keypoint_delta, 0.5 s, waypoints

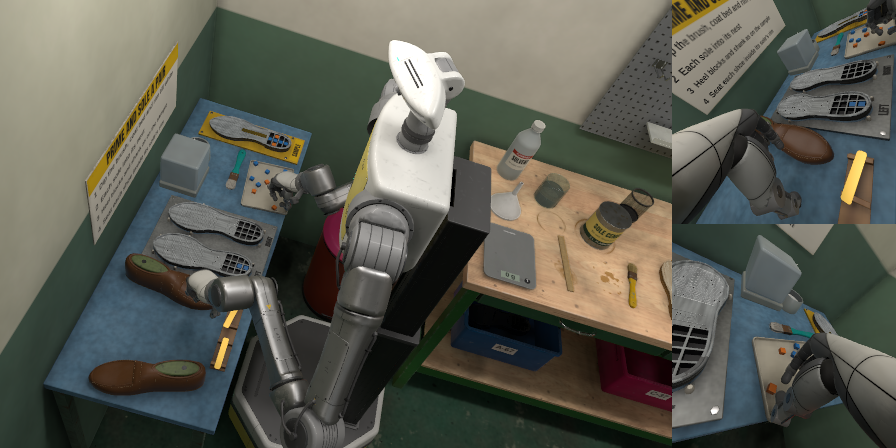R 157 1411 1202, 0 100 0, -71 0 71, 4, tips 17 36 122, 18 65 124, 7 47 80, -11 44 71. L -17 1336 775, 1 100 0, 63 -1 -77, 45, tips 12 -9 132, 16 -93 134, 7 -47 80, -11 -43 71. Base. Camera 1439, 18 76 62, 97 -24 0

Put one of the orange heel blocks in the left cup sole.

R491523500497499504503499498t500500500i500500500m500501500r500500500 L500500500t500500500i500500500m500500500r500500500 B500500500
